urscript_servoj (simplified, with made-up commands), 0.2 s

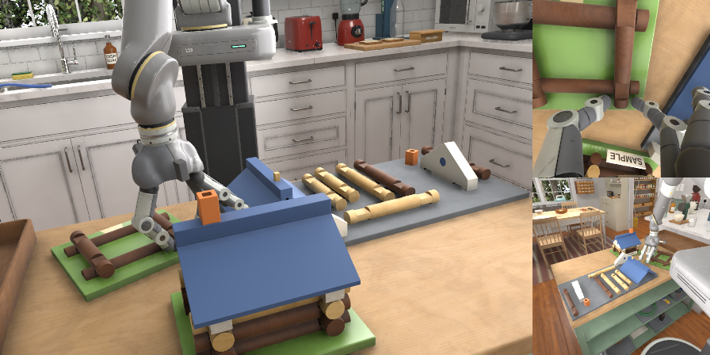R joints 1 57 -3 91 -3 41 -147, 632 -19 40, -5 4 -100, -60 79 6, 34, tips 0 -30 176, 30 116 163, 0 28 178, -30 119 162. Torso joints 867. Base. Camera 1346 147 410, -93 -1 -36, 2 100 -7
servoj([0.0160, 0.9985, -0.0481, 1.5891, -0.0461, 0.7117, -2.5635])
rq_move(198)
set_thumb([0.000, -0.030, 0.176])
set_index([0.030, 0.116, 0.163])
set_middle([0.000, 0.028, 0.178])
set_ring([-0.030, 0.119, 0.162])
set_torso([0.867])
set_base([0.000, 0.000, 0.0000])

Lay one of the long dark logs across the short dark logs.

servoj([0.0156, 0.9715, -0.0486, 1.6010, -0.0544, 0.7290, -2.5650])
rq_move(197)
set_thumb([0.000, -0.030, 0.175])
set_index([0.030, 0.124, 0.157])
set_ring([-0.030, 0.124, 0.158])
set_base([0.000, 0.000, 0.0005])
